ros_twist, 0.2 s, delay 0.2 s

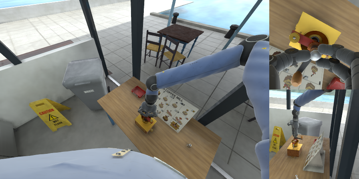R 493 22 207, 0 1 -100, 9 100 1, 11, tips 0 -18 158, 15 16 161, -15 14 160. Camera 132 18 955, 61 19 -77, 29 -96 0

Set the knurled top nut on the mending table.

twist: {linear: {x: 0.001, y: 0.002, z: -0.001}, angular: {x: 0.02, y: -0.03, z: 1.78}}
gripper: {position: 0.000}
thumb: {thumb_x: 0.000, thumb_y: 0.000, thumb_z: 0.000}
index: {index_x: 0.000, index_y: 0.000, index_z: 0.000}
middle: {middle_x: 0.000, middle_y: 0.000, middle_z: 0.000}
